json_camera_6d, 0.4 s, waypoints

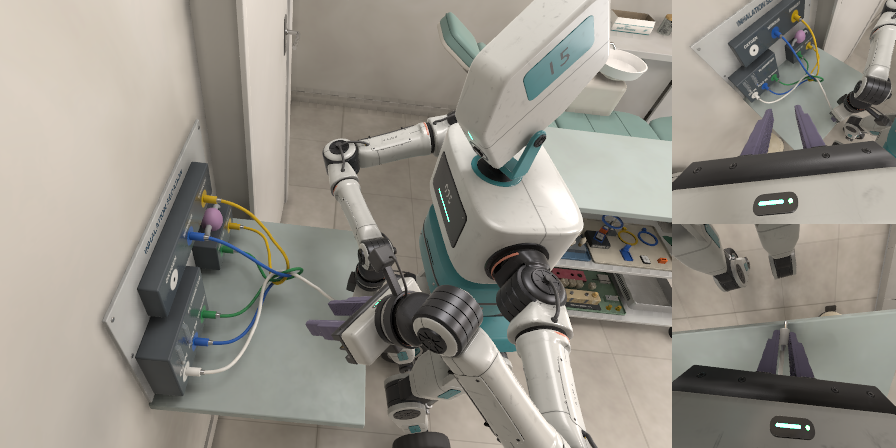R 58 235 1107, -10 67 74, -30 69 -66, 17. L -16 149 707, -54 16 83, 68 -50 54, 40. Base. Camera 996, 10 -67 -74
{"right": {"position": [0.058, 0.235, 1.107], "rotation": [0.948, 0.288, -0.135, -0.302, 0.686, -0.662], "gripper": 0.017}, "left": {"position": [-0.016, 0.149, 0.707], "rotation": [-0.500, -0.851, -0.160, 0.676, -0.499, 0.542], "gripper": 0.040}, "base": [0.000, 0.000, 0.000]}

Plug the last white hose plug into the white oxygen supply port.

{"right": {"position": [0.058, 0.229, 1.100], "rotation": [0.946, 0.294, -0.141, -0.310, 0.683, -0.661], "gripper": 0.000}, "left": {"position": [-0.016, 0.149, 0.707], "rotation": [-0.500, -0.851, -0.160, 0.676, -0.499, 0.542], "gripper": 0.040}, "base": [0.000, 0.000, 0.000]}
